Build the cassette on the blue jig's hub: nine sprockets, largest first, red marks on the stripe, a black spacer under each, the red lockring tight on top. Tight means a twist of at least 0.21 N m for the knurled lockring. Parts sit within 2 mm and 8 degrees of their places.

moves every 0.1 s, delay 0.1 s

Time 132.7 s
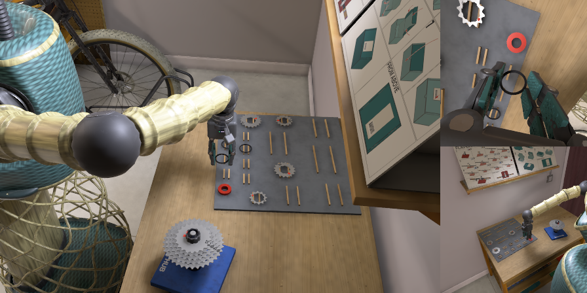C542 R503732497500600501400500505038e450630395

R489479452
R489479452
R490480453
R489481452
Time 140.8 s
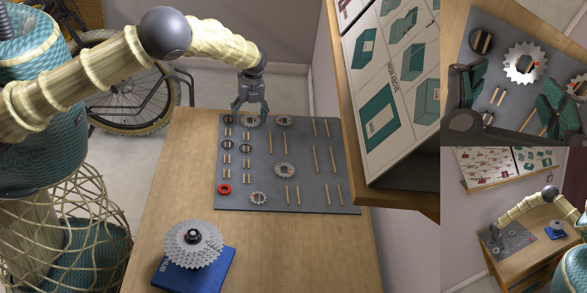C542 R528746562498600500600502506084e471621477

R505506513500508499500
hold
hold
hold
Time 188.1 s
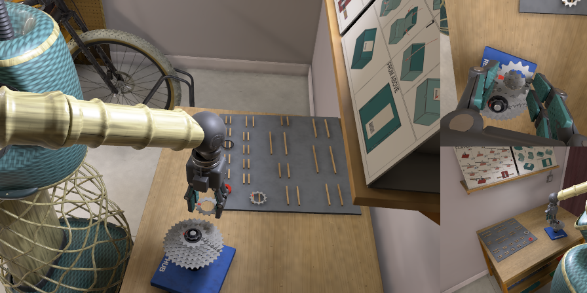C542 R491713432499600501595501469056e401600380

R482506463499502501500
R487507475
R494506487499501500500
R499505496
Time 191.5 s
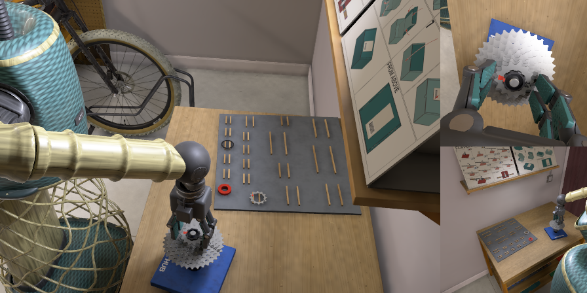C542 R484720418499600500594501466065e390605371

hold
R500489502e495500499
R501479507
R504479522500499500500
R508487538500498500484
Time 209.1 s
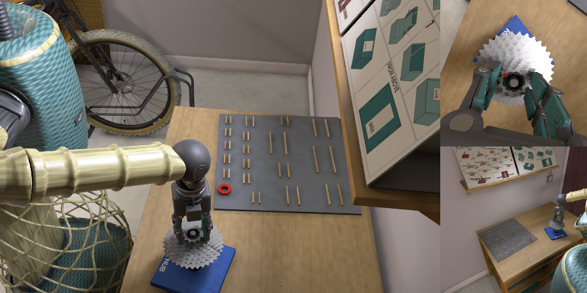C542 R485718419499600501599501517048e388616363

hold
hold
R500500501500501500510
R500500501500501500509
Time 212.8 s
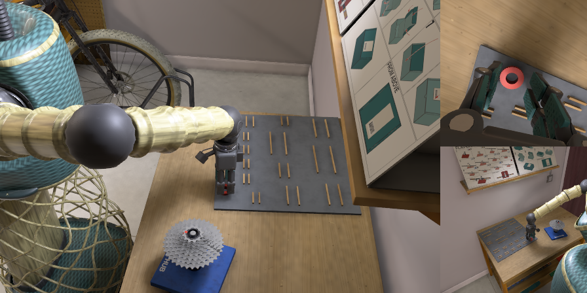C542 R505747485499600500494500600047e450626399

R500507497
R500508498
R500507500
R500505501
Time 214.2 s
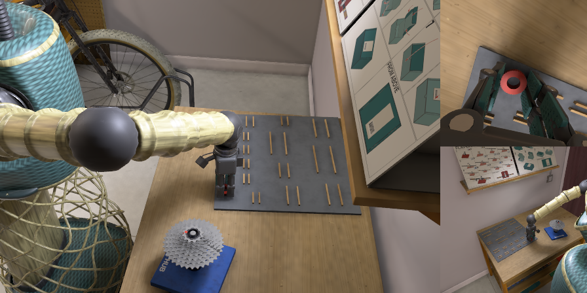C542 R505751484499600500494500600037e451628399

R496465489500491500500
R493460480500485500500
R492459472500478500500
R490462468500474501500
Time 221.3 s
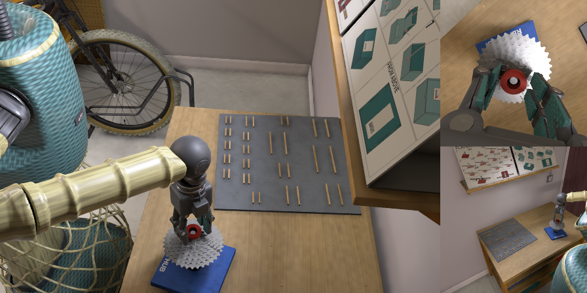C542 R485716419499600500580501560049e388635353

R500499501500450500500
R500499501500449500500
R500500501501450500500
R500500501501450500500e500511496
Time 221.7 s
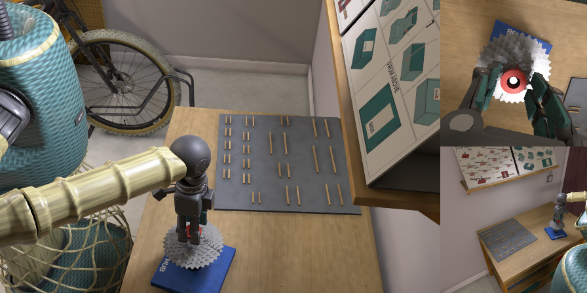C542 R485716419499600500516500599049e388638351

R500499500500450500500
R499500500500449500500
R500500501500450500500
R500500501500450500500
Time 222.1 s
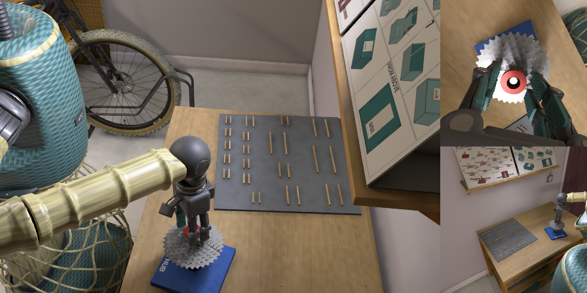C542 R485716419499600501444499583049e388642350

R500500501500450500500
R500500501500450500500e501509497
R500500500500449500500
R500500500500450500500
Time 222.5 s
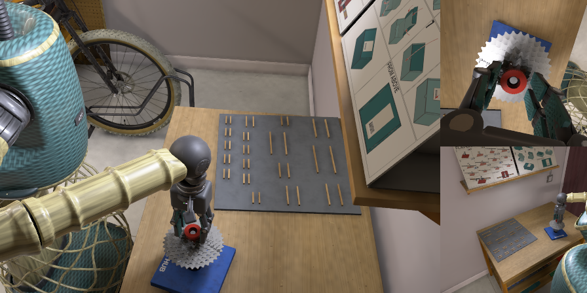C542 R485716419499600501402499521049e388645349

R500499501500450500500
R500499501500450500500
R500500501500450500500
R500500501500449500500
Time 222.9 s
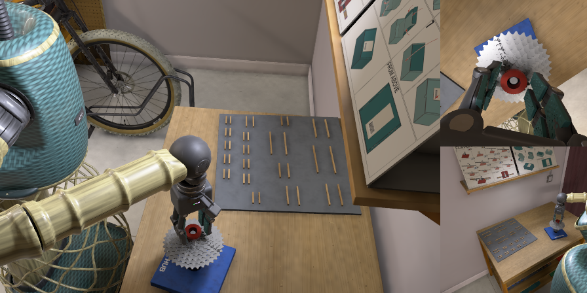C542 R485716419499600501415499448049e388647349

R500499501500449500500
R500499501500450500500e501508498
R500500501500450500500
R500500500500450500500
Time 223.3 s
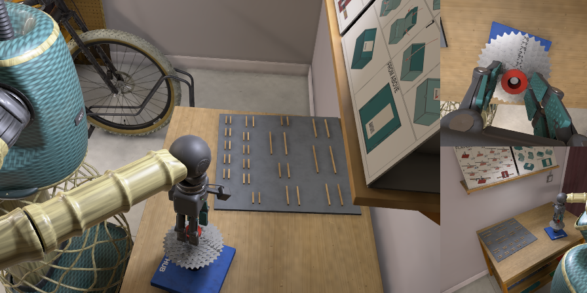C542 R485716419499600500475500403049e389649348

R499500500500449500500
R499500501500459500500
R500500501500479500500
hold
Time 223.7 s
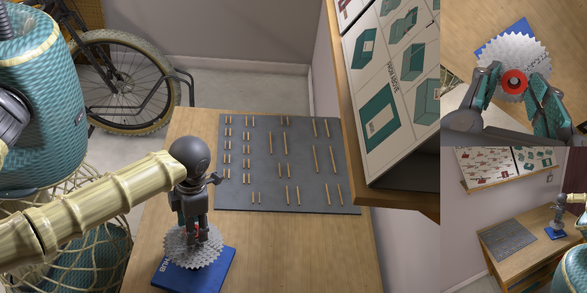C542 R485716419499600500538501408049e389651347

hold
hold
R500499501500500500482
hold
hold
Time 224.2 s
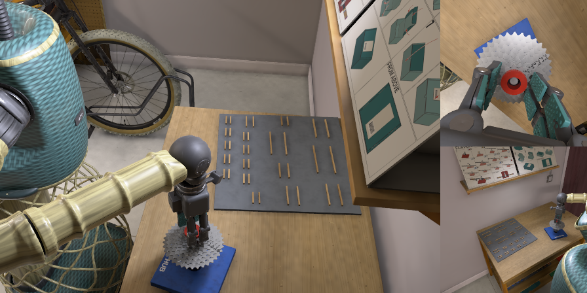C542 R485716419499600501540501408043e389651348

hold
R499500501500509500500
R499500501500527500500
R500500501500542500490
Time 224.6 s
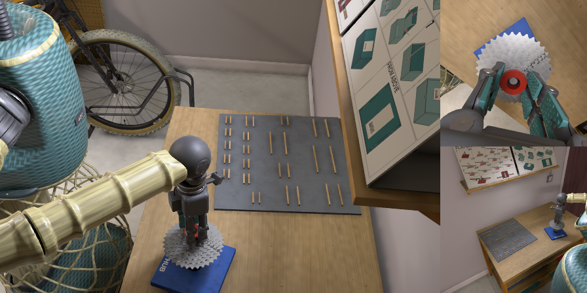C542 R485716419499600501530501405038e389651348

R500500501500549500500
R500500501500551500500e500498501
R500500501500551500500
R500500501500551500500
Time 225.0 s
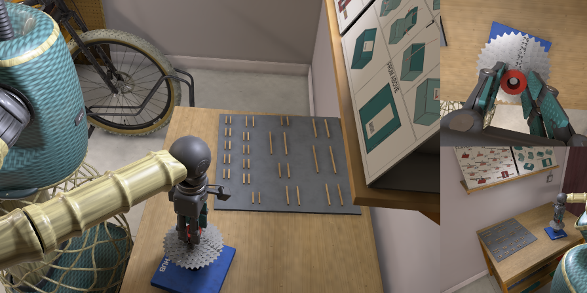C542 R485716419499600501459500409038e389649348

R500500501500552501500
R500500501500551501500
R500500501500543500500
R500500501499530500500e501499500
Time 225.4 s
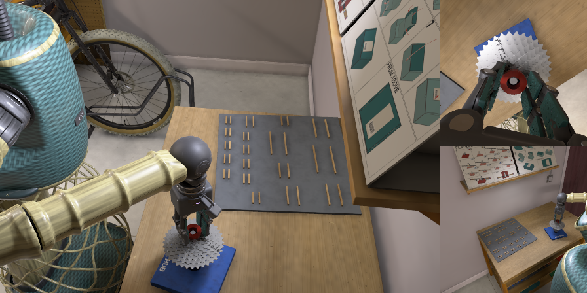C542 R485716419499600501407499463038e388647349

R500500501499521500500
R500500501500517500500
R500500501500517500500
R500500501500517500500
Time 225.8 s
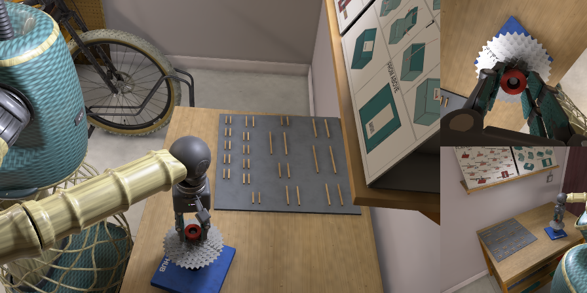C542 R485716419499600501400499494038e388646349

R500500501500517500500
R500500501500526500500
R500500501500539500500
R500500501500548500500
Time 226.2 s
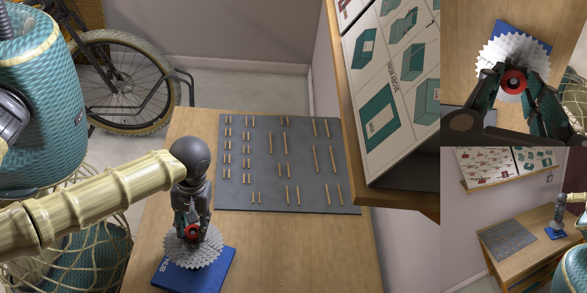C542 R485716419499600501405499530038e388645349

R500500501500551500500
R500500501500551500500
R500500501500551500500e500496502
R500500501500550500500
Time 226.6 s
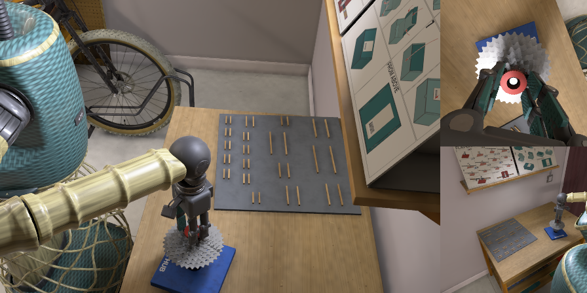C542 R485716419499600501452499588038e388642350

R500500501500551500500
R500500501500551500500
R500500501500551500500
R500500500500552500500e500494502
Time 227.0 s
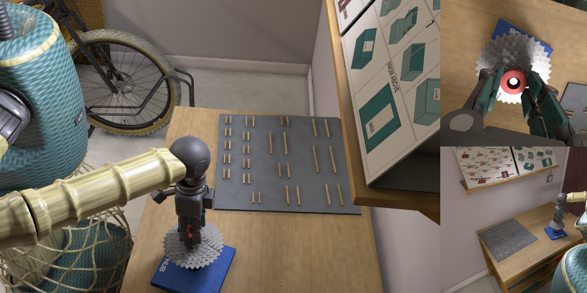C542 R485716419499600501526500597038e388639351

R500499500500552500500
R500499500500551500500
R500499500500551500500
R500499500500551500500
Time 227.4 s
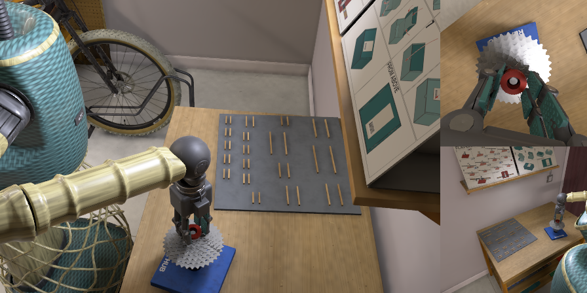C542 R485716419499600501586500550038e387636352

R500499500500551500500e499491504
R500499500500546500500
R500499500500535500500
R500499500499522500500
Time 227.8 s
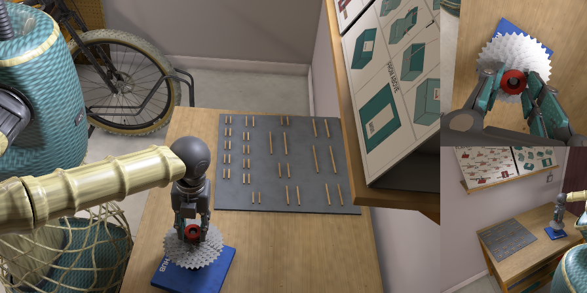C542 R485716419499600501598501482038e387631354

hold
R500499500500502500500
hold
hold
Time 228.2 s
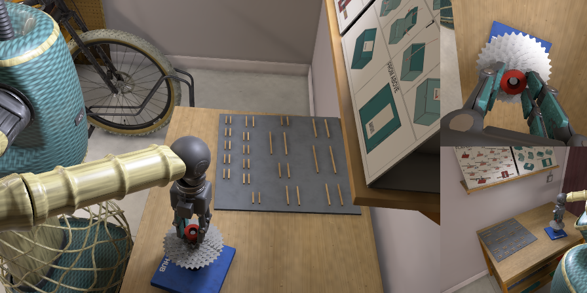C542 R485716419499600501595501469038e387630355

R500499500500500500511
hold
hold
hold
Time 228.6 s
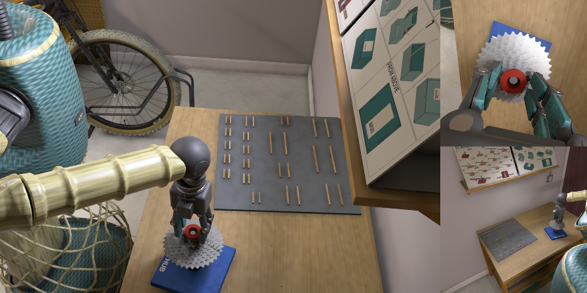C542 R485716419499600501595501469049e387630355

R500500501499488500500
R500500501499467500500e501509496
R499500501500452501500
R500500500501448501500
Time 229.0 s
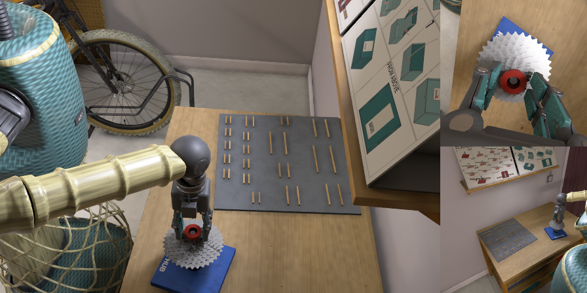C542 R485716419499600500600501501049e387631354

R500500500500448500500
R500499501500447499500
R499500501500447500500e500512495
R500500501500448500500
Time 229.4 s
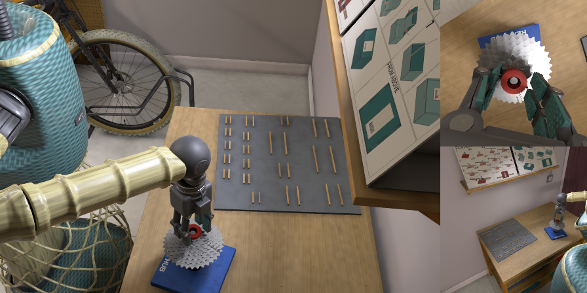C542 R485716419499600500569500572049e387636352

R500500501500448500500
R500500501500448500500
R500499501500448500500
R500499501500448500500
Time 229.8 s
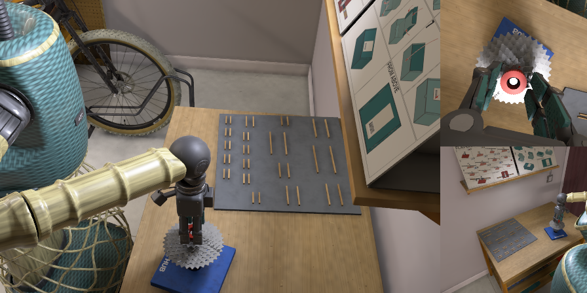C542 R485716419499600500498500600049e388640351

R500500500500447501500e502510497
R500500500500447500500
R500500501501448500500
R500499501500448500500
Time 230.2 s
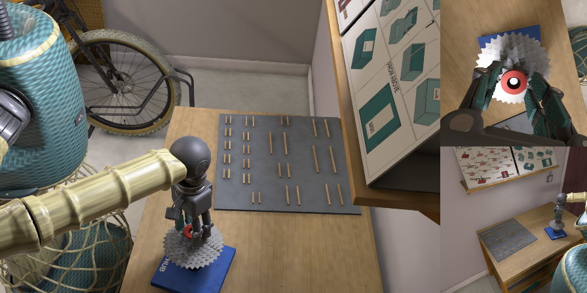C542 R485716419499600500434499575049e388643350

R500500501500448500500
R500500501500449500500
R500500500500450500500
R500500500500450500500
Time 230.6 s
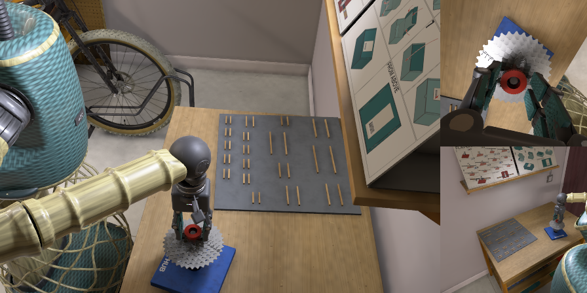C542 R485716419499600501400499497049e388645349

R500499501500449500500e501508498
R500499501500450500500
R500500501500451500500
R500500501500451500500
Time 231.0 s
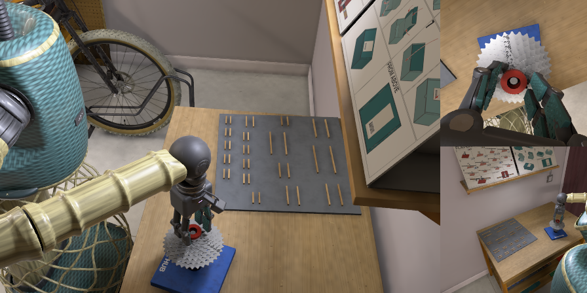C542 R485716419499600501430500429049e388648348

R500500501500450500500
R500500500500450500500
R500500500500450500500
R500500501500451500500e501507498
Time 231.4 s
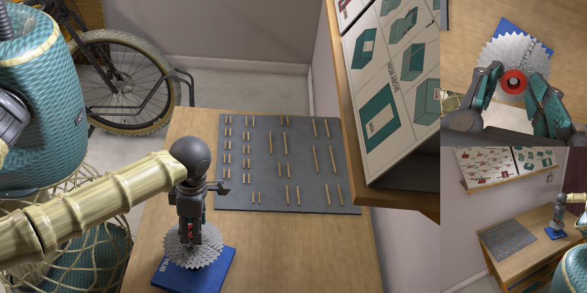C542 R485716419499600501488500401049e389650348

R500499501500465500500
hold
R499500501500497500500
R499500501
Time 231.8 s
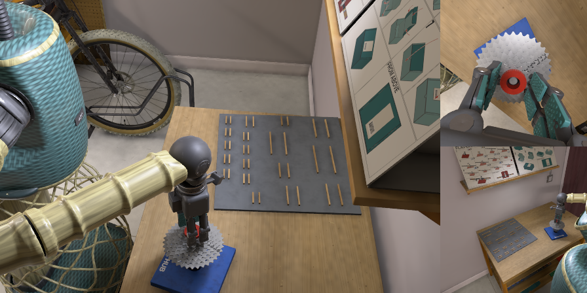C542 R485716419499600501538501407049e389652347

hold
R500499500500501500482
hold
R500500501
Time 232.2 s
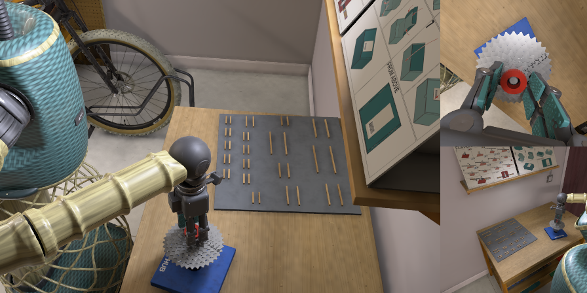C542 R485716419499600501538501407038e389652347

hold
hold
R500500501500514500500
R500500501499533500490
R500500501499544500500
